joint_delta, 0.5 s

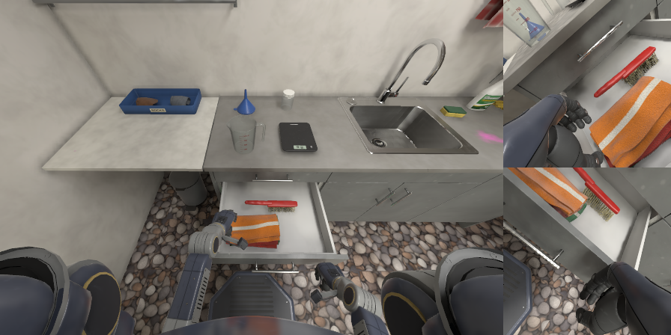R joints -1 -48 17 103 28 -37 -30, 158 -270 89, -24 -1 -97, 97 4 -24, 12, tips 15 33 124, 21 60 125, 4 61 125, -13 61 122, -28 63 109. L joints 23 -30 -30 109 -6 -44 -8, 341 83 181, 3 -6 -100, -98 19 -4, 46, tips 15 -16 124, 21 -77 125, 4 -77 125, -13 -78 122, -27 -80 109. Torso joints 651. Base. Head 0 52. Camera 105 -1 884, 62 0 -79, 0 -100 0

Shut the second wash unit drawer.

R485523498439511537486501t500500500i500499500m500500500l500500500 L500500500500500500500499t500500500i500499500m500500500r500500500l500501500 B500500500
